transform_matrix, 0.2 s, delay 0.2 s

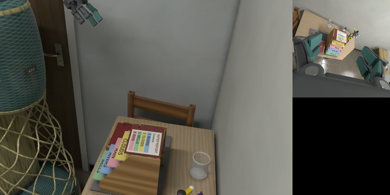R 433 144 626, 75 -12 -65, 17 -92 37, 98. Camera 1123 -711 974, -37 75 -55, 88 47 5
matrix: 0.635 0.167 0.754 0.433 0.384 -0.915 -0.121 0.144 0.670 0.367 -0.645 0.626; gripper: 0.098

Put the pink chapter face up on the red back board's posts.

matrix: 0.502 0.281 0.818 0.522 0.531 -0.847 -0.035 0.133 0.683 0.451 -0.574 0.591; gripper: 0.026
